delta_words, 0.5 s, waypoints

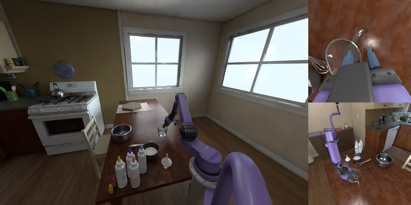R 123 624 975, -38 90 19, 71 16 69, 44. Camera 708, 0 33 94, 100 0 0

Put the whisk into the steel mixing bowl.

R right 10 up 70 near 30 cw 1 open 13
